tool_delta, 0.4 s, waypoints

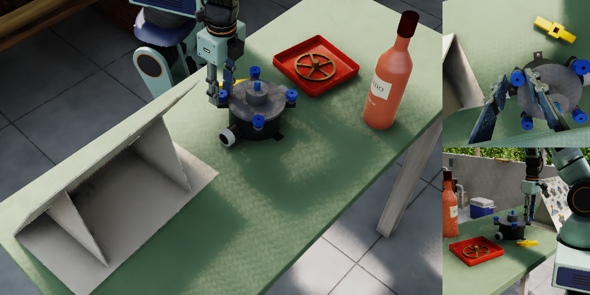R -3 887 917, -1 100 -1, 65 2 76, 37. Camera 992, 0 77 64, 100 0 0

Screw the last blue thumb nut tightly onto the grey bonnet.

R501501501499500406500
